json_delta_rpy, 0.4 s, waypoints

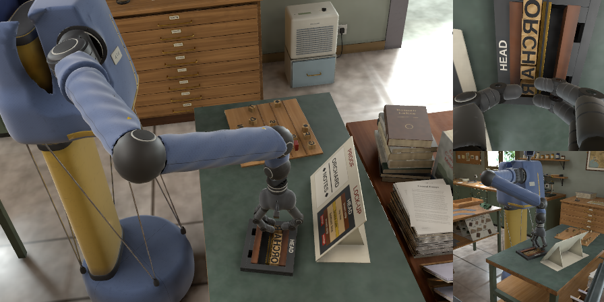R 668 -510 40, 0 0 -100, -98 18 0, 18, tips 0 -22 159, 15 18 161, -15 19 161. Camera 592 -1601 1289, -5 77 -64, 100 0 -7

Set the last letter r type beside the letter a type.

{"arm": {"position": {"x": 1.2, "y": -5.8, "z": -7.1}, "rotation": {"roll": -0.1, "pitch": -0.1, "yaw": 0.6}, "grip": 0.02, "thumb": {"thumb_x": 0.0, "thumb_y": 3.9, "thumb_z": -1.7}, "index": {"index_x": 0.0, "index_y": -3.7, "index_z": -1.4}, "middle": {"middle_x": 0.0, "middle_y": -2.7, "middle_z": -1.1}}}
